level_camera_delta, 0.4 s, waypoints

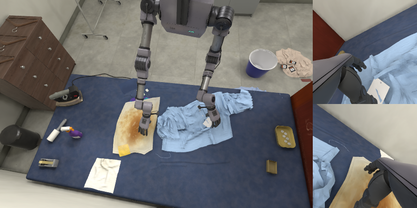R -180 1340 415, 0 100 0, -33 0 -94, 96, tips 15 -12 123, 26 105 124, 5 106 125, -16 106 122, -40 102 103. L 322 1321 455, 0 100 0, -43 0 90, 83, tips 15 0 125, 25 -97 126, 5 -98 125, -15 -97 122, -38 -95 107. Base. Camera 1418, -7 90 42, 100 8 0

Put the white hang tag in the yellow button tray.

R500500500 L509552509500454500499t500502500i500501500m500502500r500501500l500500500 B500500500
